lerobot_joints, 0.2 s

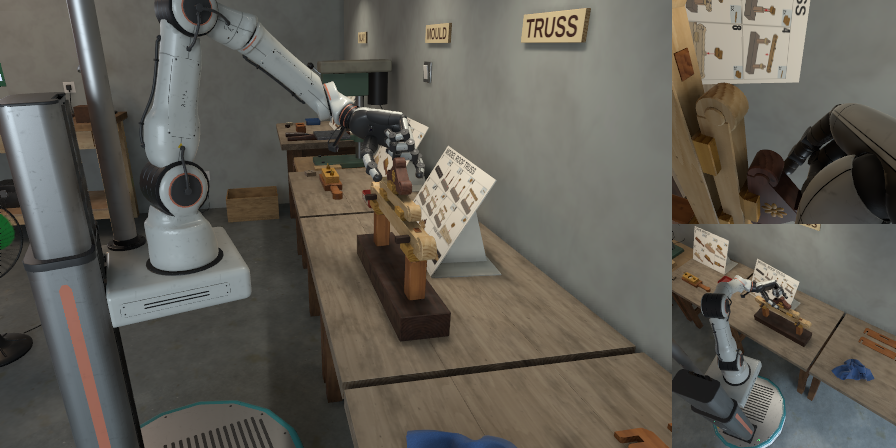R joints -16 6 120 127 -81 -106, 550 -118 302, -22 -84 -50, 97 -26 1, 52, tips 22 16 177, 22 117 178, 9 62 104, -14 56 93, -31 56 83. Torso joints 505. Base. Camera -18 -1046 592, 37 86 -36, 91 -41 -2
{"j1.pos": -16.2, "j2.pos": 5.9, "j3.pos": 120.2, "j4.pos": 127.0, "j5.pos": -81.2, "j6.pos": -105.6, "grip.pos": 38, "thumb_x.pos": 21.6, "thumb_y.pos": 16.1, "thumb_z.pos": 176.7, "index_x.pos": 21.6, "index_y.pos": 116.5, "index_z.pos": 178.1, "middle_x.pos": 8.9, "middle_y.pos": 62.5, "middle_z.pos": 103.9, "ring_x.pos": -14.0, "ring_y.pos": 56.4, "ring_z.pos": 92.5, "little_x.pos": -30.7, "little_y.pos": 55.5, "little_z.pos": 82.9, "t1.pos": 505.0, "forward.pos": 0.0, "left.pos": 0.0, "turn_left.pos": 0.0}

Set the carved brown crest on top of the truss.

{"j1.pos": -16.2, "j2.pos": 5.9, "j3.pos": 120.1, "j4.pos": 127.0, "j5.pos": -81.2, "j6.pos": -105.6, "grip.pos": 39, "thumb_x.pos": 21.8, "thumb_y.pos": 15.6, "thumb_z.pos": 176.7, "index_x.pos": 21.7, "index_y.pos": 116.9, "index_z.pos": 178.1, "middle_x.pos": 9.1, "middle_y.pos": 61.6, "middle_z.pos": 105.6, "ring_x.pos": -14.0, "ring_y.pos": 57.4, "ring_z.pos": 93.5, "little_x.pos": -29.9, "little_y.pos": 55.8, "little_z.pos": 84.4, "t1.pos": 504.9, "forward.pos": 0.0, "left.pos": 0.2, "turn_left.pos": 0.0}
